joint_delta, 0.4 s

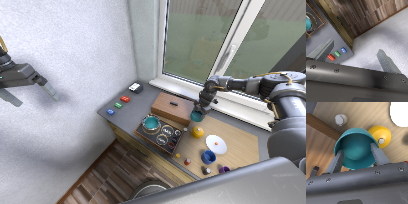R joints 87 53 -113 88 -65 -1 27, 509 -447 155, 0 0 -100, -99 -15 0, 68. L joints 146 37 -131 108 -76 39 150, 470 330 521, 0 0 -100, 0 100 0, 110. Torso joints 841. Base. Camera 129 -18 778, 68 -15 -72, -22 -98 0

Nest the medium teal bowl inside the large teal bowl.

R485389531531474473638502 L497501500502502497502500 T503 B500500500
